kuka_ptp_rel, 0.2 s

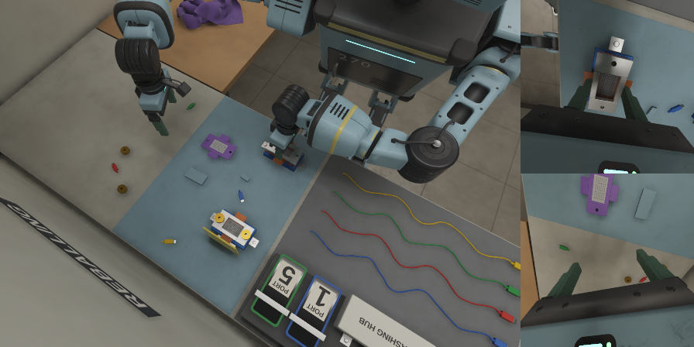R joints -31 107 64 100 98 -89 -86, 479 -456 150, 0 1 -100, 93 37 1, 100. L joints 115 -9 -94 89 -96 87 2, 380 -140 47, 0 0 -100, 99 -11 0, 53. Torso joints 360. Base. Camera 793 -17 811, -37 -18 -91, -43 90 -1

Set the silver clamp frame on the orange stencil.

L: PTP_REL {A1 -0.39, A2 -0.02, A3 -0.44, A4 -0.08, A5 -0.38, A6 -0.39, A7 0.01}
L: GRIP(43.2)
